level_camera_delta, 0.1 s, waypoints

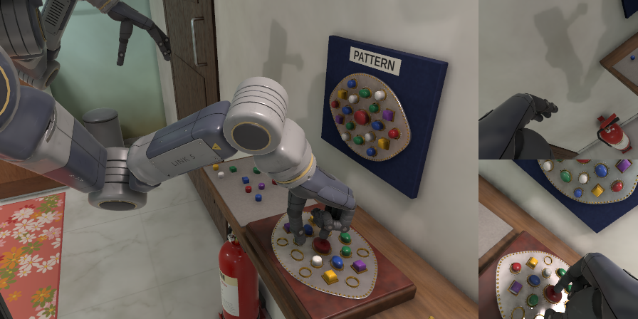R 99 364 434, -7 100 -3, 92 8 38, 13, tips 15 28 125, 15 69 127, 7 44 74, -10 40 66, -21 39 60. L -249 193 924, 0 100 0, -93 0 -37, 96, tips 15 12 123, 21 -106 124, 4 -106 125, -13 -107 122, -28 -104 102. Base. Camera 424, -2 47 88, 100 4 0

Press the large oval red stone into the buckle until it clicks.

R494492528500500501492t500501500i500495499m500500501r499500500l501500500 L498500501500500500500 B500500500
